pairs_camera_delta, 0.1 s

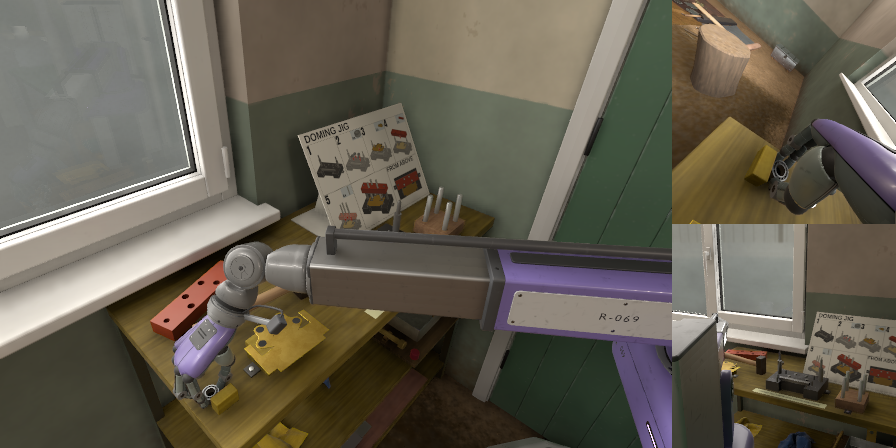R -208 276 653, -2 83 56, -74 36 -56, 21, tips 15 29 122, 25 65 123, 6 65 122, -8 30 72, -16 32 63. Base. Camera 1367, 3 -84 -55

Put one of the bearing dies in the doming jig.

position x=+1 y=-9 z=-6 rotation rx=-0.1 ry=+0.5 rz=-0.2 grip=-15 thumb thumb_x=+1 thumb_y=+13 thumb_z=-4 index index_x=-1 index_y=-8 index_z=-2 middle middle_x=+0 middle_y=-5 middle_z=-2 ring ring_x=+0 ring_y=-1 ring_z=-3 little little_x=+0 little_y=-1 little_z=-3
